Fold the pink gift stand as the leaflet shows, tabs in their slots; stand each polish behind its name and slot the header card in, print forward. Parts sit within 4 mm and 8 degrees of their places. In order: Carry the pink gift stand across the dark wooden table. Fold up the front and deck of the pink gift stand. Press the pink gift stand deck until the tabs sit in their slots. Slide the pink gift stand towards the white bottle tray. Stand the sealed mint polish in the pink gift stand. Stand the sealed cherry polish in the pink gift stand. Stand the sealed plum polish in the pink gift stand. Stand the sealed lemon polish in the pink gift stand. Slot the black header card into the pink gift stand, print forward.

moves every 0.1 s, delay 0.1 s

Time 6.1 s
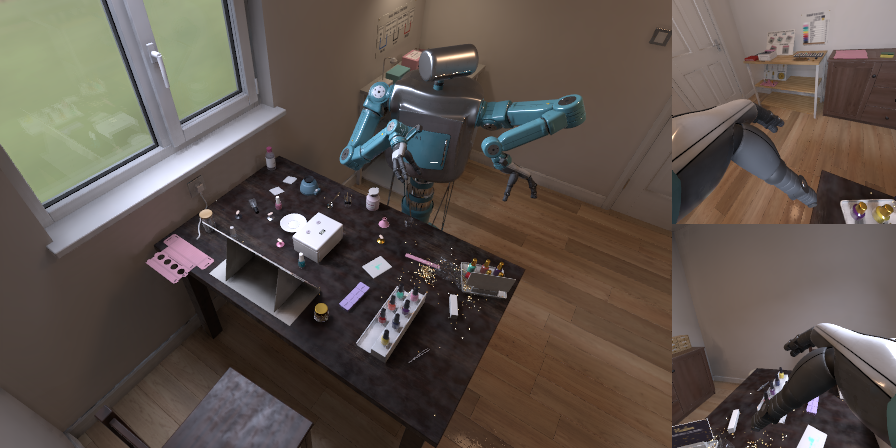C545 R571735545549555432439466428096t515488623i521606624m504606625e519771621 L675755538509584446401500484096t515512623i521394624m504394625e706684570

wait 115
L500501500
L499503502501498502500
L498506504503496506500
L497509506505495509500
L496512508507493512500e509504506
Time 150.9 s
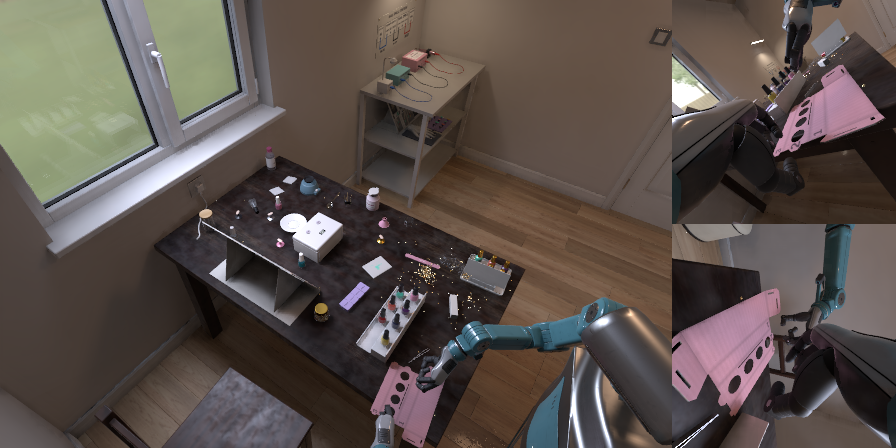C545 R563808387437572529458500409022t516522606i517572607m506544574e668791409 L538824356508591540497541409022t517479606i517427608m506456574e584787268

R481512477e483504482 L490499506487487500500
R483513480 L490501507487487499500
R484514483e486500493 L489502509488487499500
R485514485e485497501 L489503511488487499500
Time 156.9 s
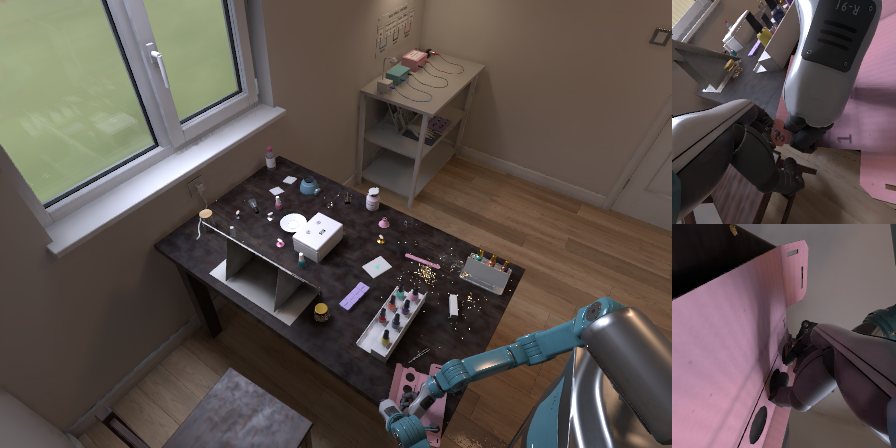C545 R549828371438572532454500411005t517534603i518564604m506544570e656791402 L542828359502600494539494408021t517479606i517429607m507458573e580785275

R501495501t501497502i499505503m500500497 L491491506m500498503
R506492499t500498501m500500497 L490494506i501504496
R512490496t499491501i499504502m500500506 L490497505i500501499m500499502
R523492489t499490502i499505501m500500506 L490501505i499498501m500501499
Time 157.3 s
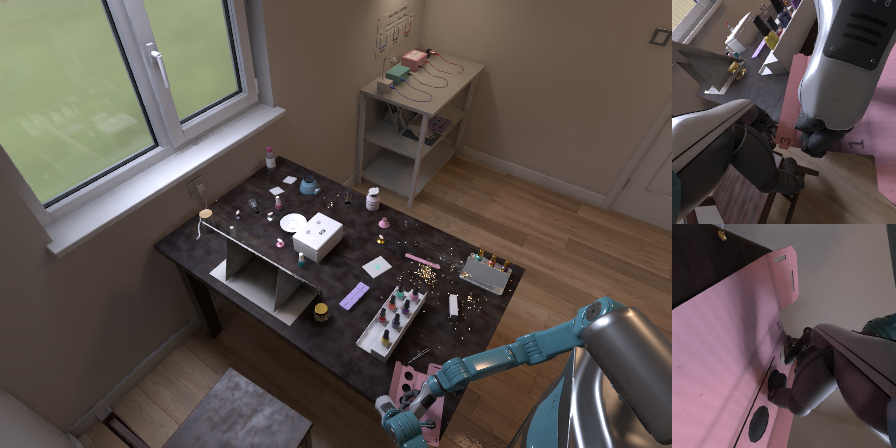C545 R550826371438572532454500411009t518532605i517569607m506544566e656792402 L538825361502600495538494408019t517479606i518435603m506456576e578784277

R533496481t499491502m500500506 L490503505i499494504
R538500476t500495500i500502500m500500503 L493506503i499494504
R536501476m500500502 L496508502i499495503m500500499
R524503483t500499499 L498506501m500500499
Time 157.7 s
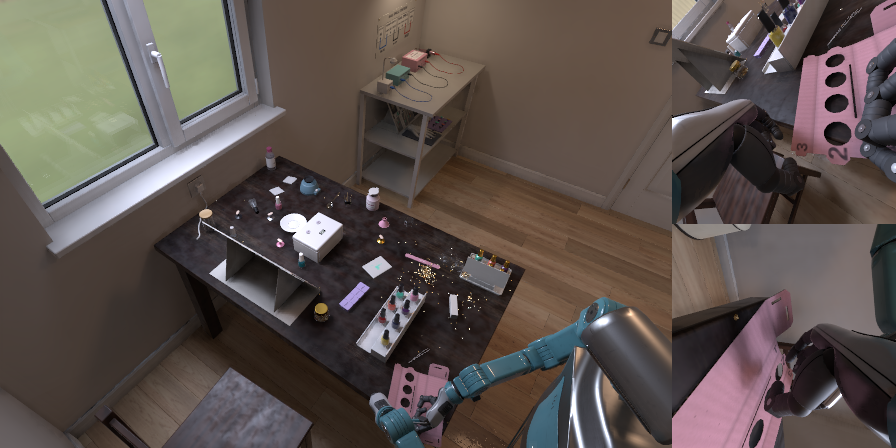C545 R563824364438572532454500411021t517522607i516573608m506543573e667794398 L534826362502600495538494408021t517479606i517430607m506456575e576782280

R511506492
R503508498
R500509500
R500509500
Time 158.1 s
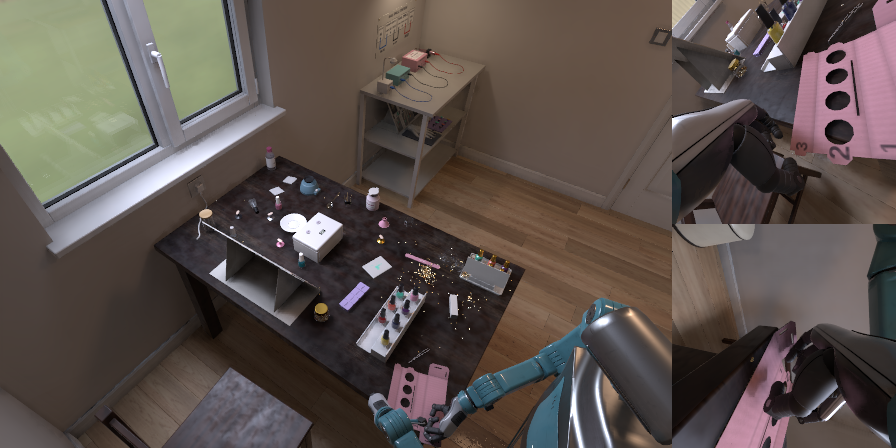C545 R569826359438572532454500411022t517521606i517573608m506543574e673795395 L534828363502600495538495408022t517479606i517428608m506456574e576782280

R499508500
R500505500
hold
hold
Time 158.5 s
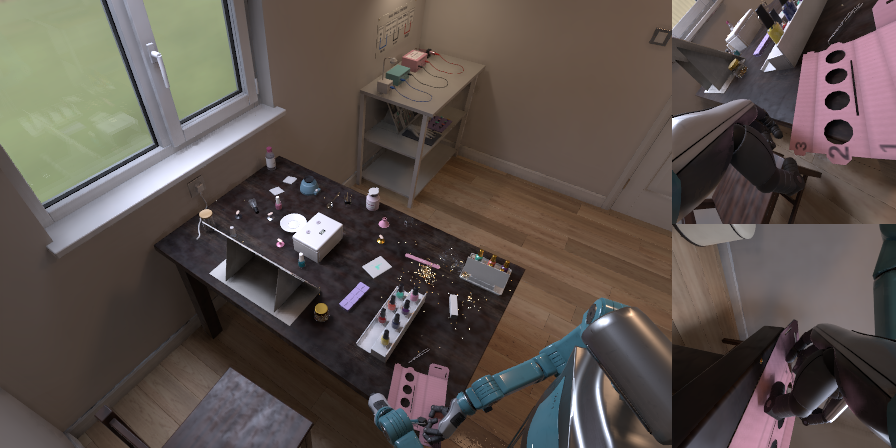C545 R569828359438572532454500411022t516521606i517572607m506543574e673795395 L534828363502600495538495408022t517479606i517428608m506456574e576782280

Rt501500501
Ri500500501
hold
hold
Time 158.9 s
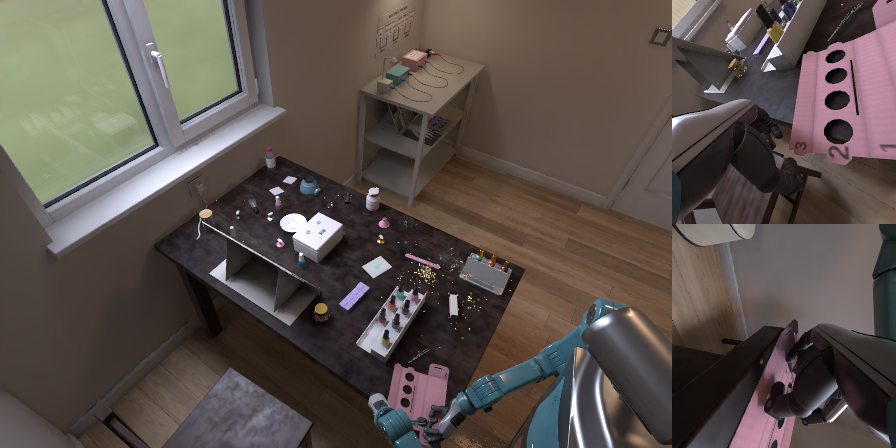C545 R569828359438572532454500411022t516521606i517573607m506543574e674795395 L534828363502600495538495408022t517479606i517428608m506456574e576782280

R500505501
hold
hold
hold
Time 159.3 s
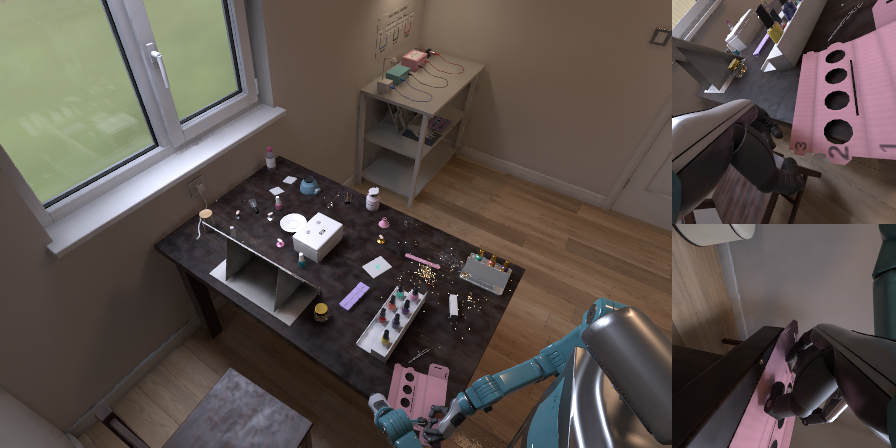C545 R569828359438572532454499411022t516521606i517572607m506543574e673795395 L534828363502600495538495408022t517479606i517428608m506456574e576782280

Rt502499501
hold
hold
Ri500501501
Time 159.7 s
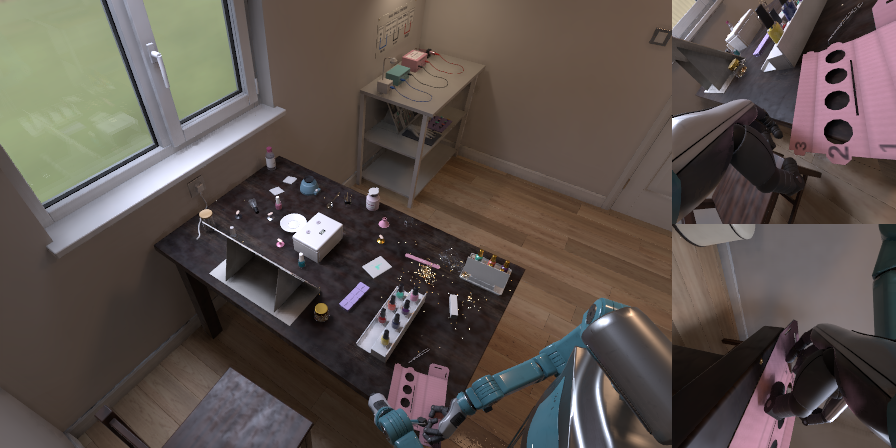C545 R569828359438572532454500411022t516521606i517572607m506543574e673795395 L534828363502600495538495408022t517479606i517428608m506456574e576782280

hold
R498499503500499499500 L501502498500497500500
R494491506500497499500 L504504495500492500500
R484487512500494500500e481496520 L506505492500489500500
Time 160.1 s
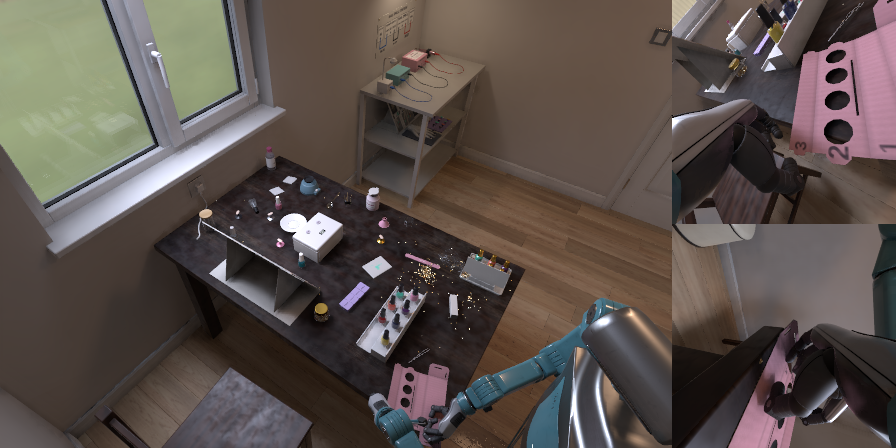C545 R569828359438572531454500411022t517521606i517573608m506543574e673794396 L534828362502600495540495408022t517479606i517428608m506456574e577783280

R475490518500490501500t499500500 L507506491500488500500
R469495522500489500500i500499499 L508506493500491500500
R468497522500490500500 L510505495500495500500
R471500519500493500500 L511504496500498500500
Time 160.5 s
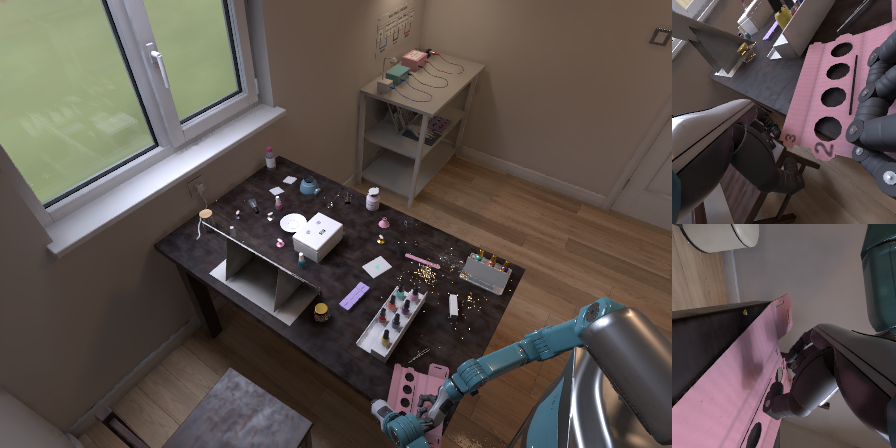C545 R560824366435572524466500406023t517521607i517573608m506543574e662791408 L537830359503600496553495416022t517479606i517428608m506456574e582786277

R474503514 L511504496
R481508509 L508503497
R491512504 L504502498
R498513500 L501500500
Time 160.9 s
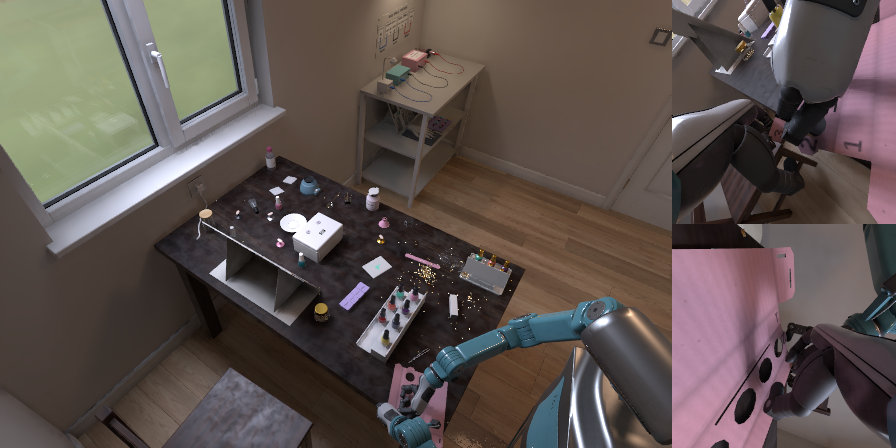C545 R549825372433572520472500404022t517521607i517572607m506543574e651786414 L541832358503600496555495417022t517479606i517428608m506456574e585788275

R501513499
R501510500 L500498500
R502510500 L499496500500501500500
Rt502500500i500501501 L498495500500503500500
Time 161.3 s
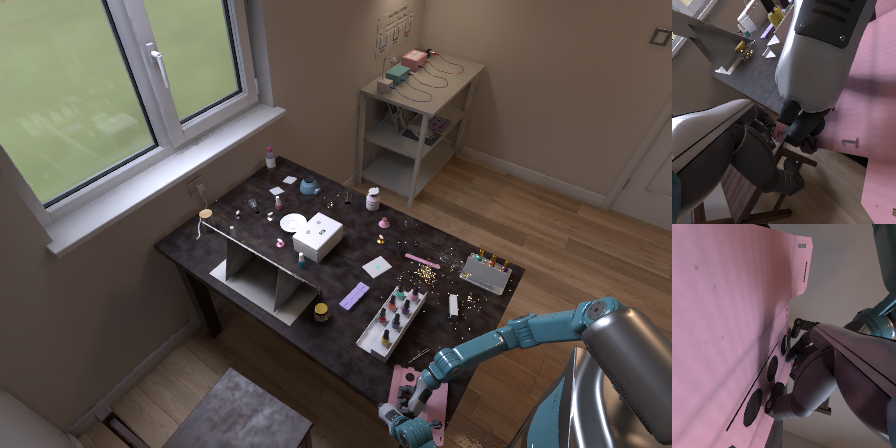C545 R548828373433571520471499404022t515521606i517572607m506543574e650786413 L542831357503600496555495417022t517479606i517428608m506456574e585788275

L499493500500506500500
Rt503500501i500501502 L500492500500508500500
L501492501500510500500
L501493501500511500500
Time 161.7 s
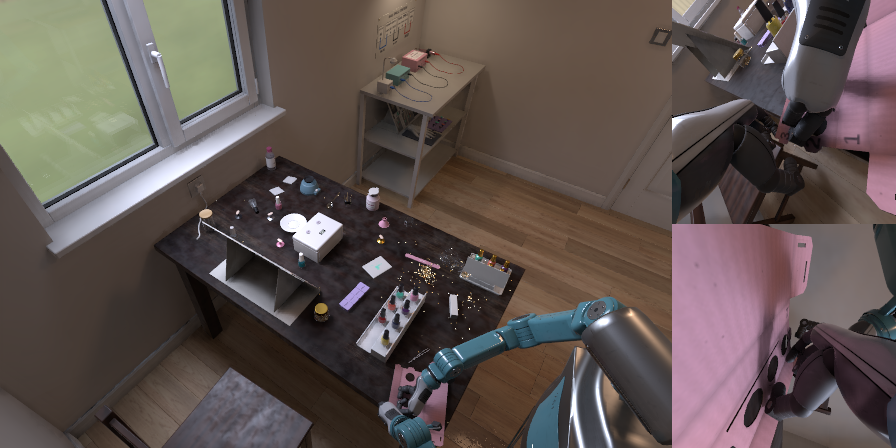C545 R548828373432571519471499404022t515521606i517572606m506543574e650786414 L542829357502600495548495413022t517479606i517427608m506456574e583787274

Ri499502503 L502494501500512499500i500500499
Rt504500501 L503494501500512499500
L503495501501512500500
L503497501501510500500
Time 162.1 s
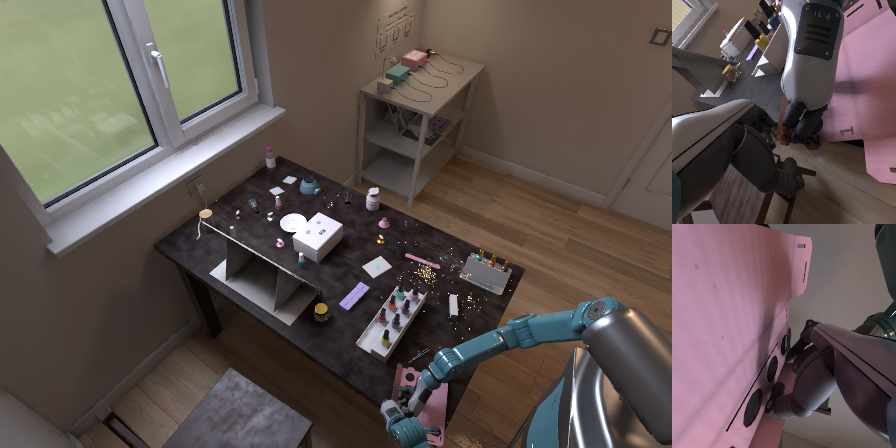C545 R548828372432571519472499404022t515521606i517572607m506543574e650786414 L543826357502600495533494406023t517479606i516427608m506456574e579785273

L503498500500509500500
Rt505500501 L503498500500506500500
Ri500503503 Li501501498
Rt505500501i499503503 Li501502498
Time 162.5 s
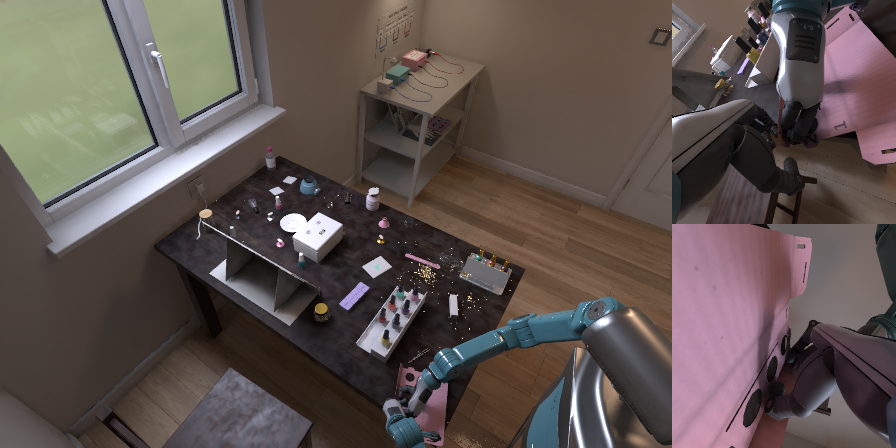C545 R548828372432571519472499404021t516521606i517572607m506543574e651786414 L544825357500600495521495402023t517479606i516426608m506456574e577783272

hold
Ri499504503
Rt505500501 Li501503499
hold
hold
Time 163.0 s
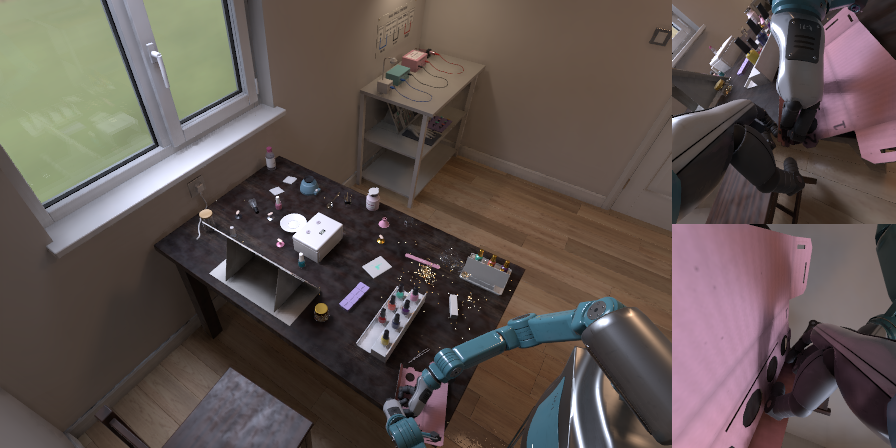C545 R548828372432571519472499404021t516521606i517572607m506543574e651786414 L544825357501600495520495402023t517479606i516426607m506456574e577783272

Rt506500501i499505503
hold
Li501503499
hold
Ri499506502
hold
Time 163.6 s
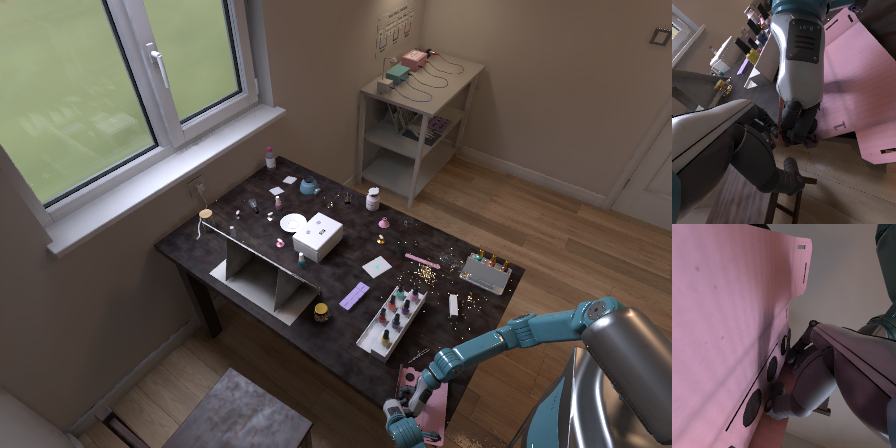C545 R548828372432571519472499404021t516522606i517572607m506543574e651786414 L544825357501600495520495402022t517479606i517427608m506456574e577783272

hold
Rt507499501i499506503 L502500500500505500500
R502510500 L504500498500510499500
R502510499 L504500497500512499500
R503510500 L505500497500512500500
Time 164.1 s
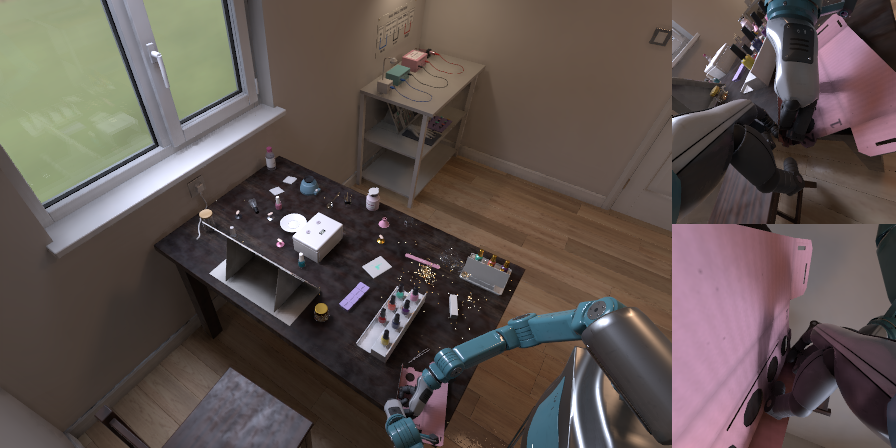C545 R548828372432571519472500404021t516522606i517572607m506543574e651786414 L544825357501600495512495401022t517479606i517427608m506456574e576783271

Rt507499502 L505501497500512500500
R502510500 L505501497500510500500i501503498
R502510500t507498502 L506502497500506499500i501504498
L505502498499502499500i501505498
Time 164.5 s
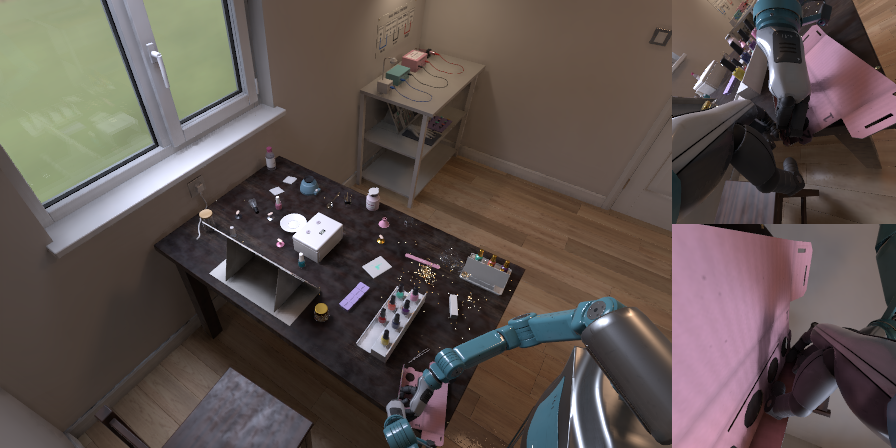C545 R549828372432571519473500404021t516522606i517572607m506543574e651786414 L545825356499600495497495400023t517479606i516426608m506456574e574781271

Rt508498502 L499502501499495499500i501506498
L493503503500488499500
L489506503500485500500i501505498
R501509501i499505503 L488509503500485500500
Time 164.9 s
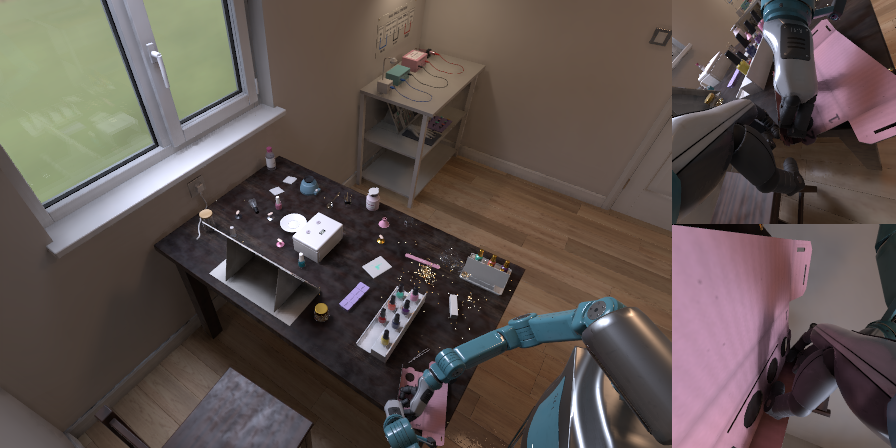C545 R549828372432571519472500404022t517522606i516574608m506543574e651786414 L543825357500600495508495400021t517479606i517430607m506456574e574781271

R503502500500500499500 L492507502500490500500i500501500
R507493499500499499500i500503502 L496503501500495500500i500499501
R519486494i500499499 L496495505500493501500i499497501
R530482489500500501500t500499500i501495497e528507498 L496488510500488501500i499497501
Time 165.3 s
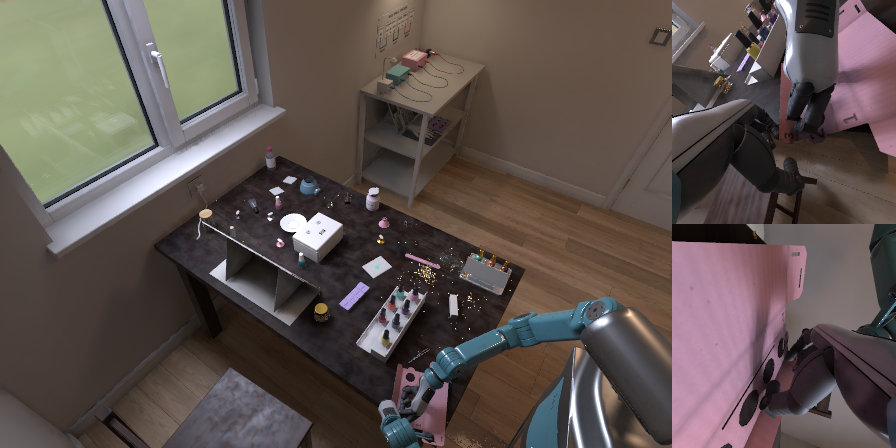C545 R551826372433572519473500404026t523520608i516578611m506543574e652786415 L540827358501600495522495402020t517479606i517431606m506456574e576783273

R540490485501500504500t495501499 L498485513500486500500
R546500484502500506500t494501498 L502486513500486500500i500498501
R549505483502500506500 L506487513500486500500
R545506484501500505500t497501499i500499500 L509488511500487500500e503501510
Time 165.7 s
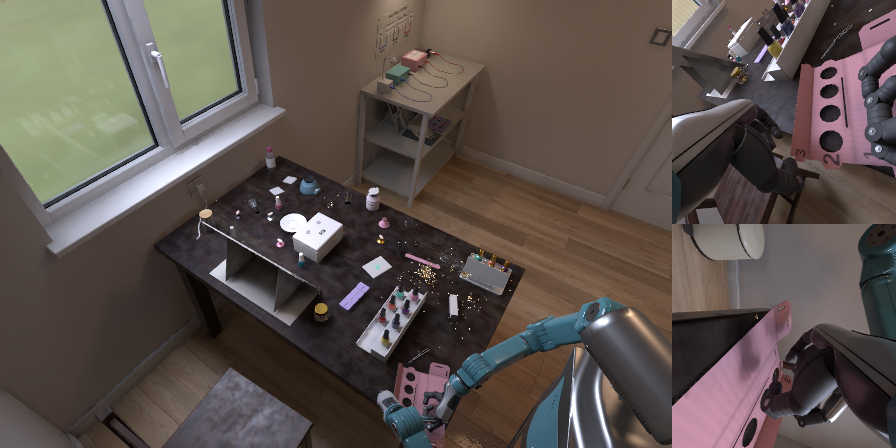C545 R568822365429568520473500404023t518521607i516573608m506543574e667789413 L540821363502600496541495409022t517479606i517428607m506456574e577783278

R529511490501500504500 L506493507e499499505
R513516496
R503517499 L500501500500500500500
R501515500
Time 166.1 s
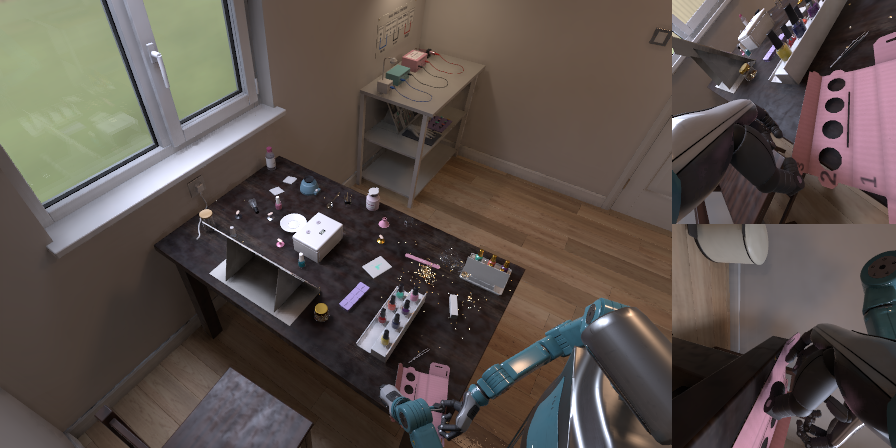C545 R579827361426564521473500404022t516521606i517572608m506543574e682790409 L542818366503600496549495413022t517479606i517427608m506456574e578784280

R501511500
Rt501500501 L499501500
Rt502500501i500501501
hold
